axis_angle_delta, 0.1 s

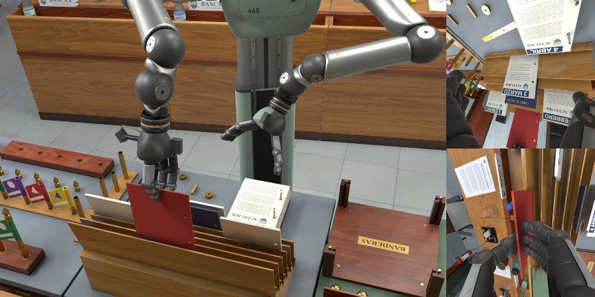R 758 -322 422, 26 -10 -96, -89 35 -28, 0, tips 0 -8 144, 23 9 146, 0 9 146, -23 9 146. L 455 -100 256, 35 -55 -76, 70 70 -18, 126, tips 0 92 134, 23 -91 136, 0 -91 136, -23 -91 135. Base. Camera 1560 -166 1165, -78 -1 -62, 4 100 -6

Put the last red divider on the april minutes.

right position: -1.9 0.7 6.2; rotation: 0.25 0.97 0.00 2.6; thumb: 0.0 1.6 -0.8; index: 0.0 -0.9 -0.4; middle: 0.0 -1.0 -0.4; ring: 0.0 -0.8 -0.3
left position: -0.3 -0.6 5.4; rotation: -0.67 -0.62 -0.41 14.7; thumb: 0.0 0.0 0.0; index: 0.0 0.0 0.0; middle: 0.0 0.1 0.0; ring: 0.0 0.0 0.0
base: 0.0 0.0 0.0
